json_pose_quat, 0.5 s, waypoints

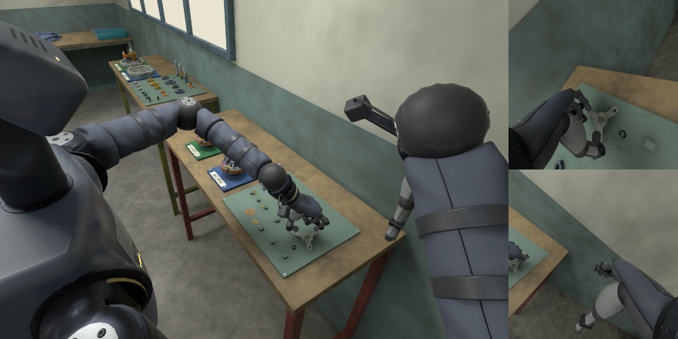R 505 -275 356, 0 0 -100, 100 0 0, 96, tips 15 -12 123, 21 106 124, 4 106 125, -13 107 122, -28 104 102. L 565 -11 33, 0 0 -100, -85 52 0, 27, tips 16 -18 106, 16 -76 108, 6 -43 75, -10 -40 66, -22 -39 59. Base. Camera 131 -389 672, 45 67 -60, 83 -56 0
{"right": {"position": [0.505, -0.275, 0.356], "rotation": [0.001, -0.706, -0.708, 0.002], "gripper": 0.096, "thumb": [0.015, -0.012, 0.123], "index": [0.021, 0.106, 0.124], "middle": [0.004, 0.106, 0.125], "ring": [-0.013, 0.107, 0.122], "little": [-0.028, 0.104, 0.102]}, "left": {"position": [0.565, -0.011, 0.033], "rotation": [0.000, -0.489, 0.872, 0.002], "gripper": 0.027, "thumb": [0.016, -0.018, 0.106], "index": [0.016, -0.076, 0.108], "middle": [0.006, -0.043, 0.075], "ring": [-0.010, -0.040, 0.066], "little": [-0.022, -0.039, 0.059]}, "base": [0.000, 0.000, 0.000]}

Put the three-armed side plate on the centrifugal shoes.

{"left": {"position": [0.568, -0.020, 0.010], "thumb": [0.017, -0.018, 0.107], "ring": [-0.010, -0.040, 0.067], "little": [-0.021, -0.039, 0.059]}}
